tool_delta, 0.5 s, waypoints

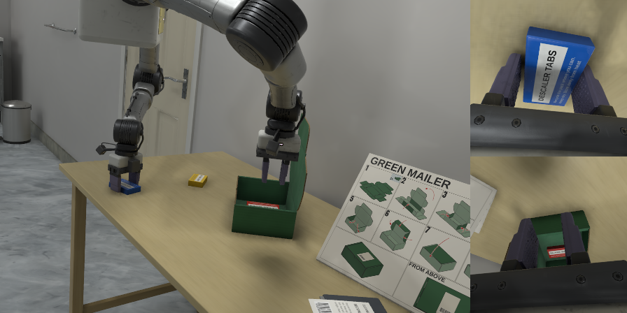R 129 334 1052, 0 100 0, -100 0 4, 30. L -289 527 1407, 0 100 0, 61 0 79, 60. Base. Camera 542, 3 27 96, 99 -11 0

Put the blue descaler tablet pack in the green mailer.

R500500500 L500500500500500500491 B500500500
